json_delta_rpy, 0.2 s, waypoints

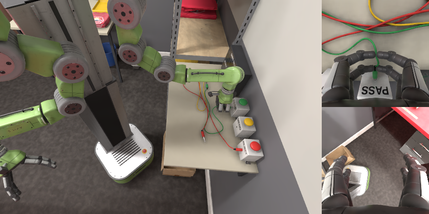R 193 -391 89, 59 14 -79, 15 -99 -7, 126, tips 18 -74 147, 18 74 147, -18 74 147, -18 -74 147. L 441 505 30, 7 7 -99, -70 71 0, 0, tips 18 9 128, 18 -7 128, -18 -10 129, -18 9 129. Base. Camera 602 -109 776, -42 39 -82, 65 76 2

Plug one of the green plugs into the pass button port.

{"right": {"position": {"x": -0.6, "y": -0.7, "z": -0.2}}, "left": {"position": {"x": 7.0, "y": 6.4, "z": 1.2}, "rotation": {"roll": 0.1, "pitch": -0.1, "yaw": 0.0}, "thumb": {"thumb_x": 0.0, "thumb_y": -12.4, "thumb_z": -7.4}, "index": {"index_x": 0.0, "index_y": 18.3, "index_z": -12.4}, "middle": {"middle_x": 0.0, "middle_y": 21.3, "middle_z": -14.4}, "ring": {"ring_x": 0.0, "ring_y": -20.6, "ring_z": -14.3}}, "base": {"forward": -0.2, "left": -0.2, "turn_left": 0.0}}
